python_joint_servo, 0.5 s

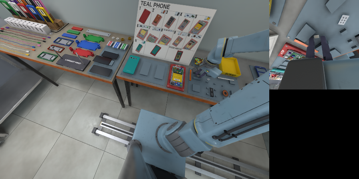R joints 36 18 31 118 -27 55 22, 464 -75 843, 0 0 -100, -57 -82 0, 17. Torso joints 342. Base. Camera 0 204 1309, 44 14 -89, 31 -95 0
arm.servo_j([0.627, 0.320, 0.535, 2.054, -0.471, 0.957, 0.390])
arm.gripper.move(0.017)
torso.move(0.342)
base.move(0.000, 0.000, 0.000)

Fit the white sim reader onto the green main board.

arm.servo_j([0.623, 0.328, 0.531, 2.060, -0.473, 0.942, 0.399])
